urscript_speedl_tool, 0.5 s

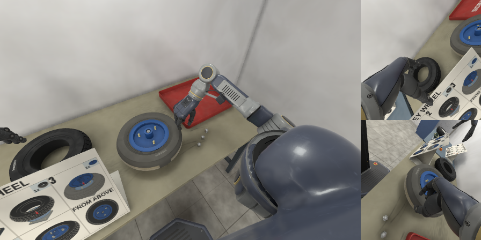R 20 478 398, 0 100 0, -84 0 -54, 18, tips 15 23 125, 15 70 126, 6 43 74, -10 40 66, -21 39 59. L -444 333 167, 0 100 -1, 20 -1 -98, 96, tips 15 12 123, 21 -106 124, 4 -106 125, -13 -107 122, -28 -104 102. Base. Camera 1455, 0 74 67, 100 0 0

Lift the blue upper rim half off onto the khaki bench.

speedl(in_tool([-0.112, 0.196, 0.000, 0.00, 0.00, 0.00]), a=5) # right
rq_move(206) # right
set_thumb([0.000, 0.000, 0.000]) # right
set_index([0.000, 0.000, 0.000]) # right
set_middle([0.000, 0.000, 0.000]) # right
set_ring([0.000, 0.000, 0.000]) # right
set_little([0.000, 0.000, 0.000]) # right
speedl(in_tool([-0.001, 0.000, 0.000, 0.00, 0.00, 0.00]), a=5) # left
rq_move(0) # left
set_thumb([0.000, 0.000, 0.000]) # left
set_index([0.000, 0.000, 0.000]) # left
set_middle([0.000, 0.000, 0.000]) # left
set_ring([0.000, 0.000, 0.000]) # left
set_little([0.000, 0.000, 0.000]) # left
set_base([0.000, 0.000, 0.000])
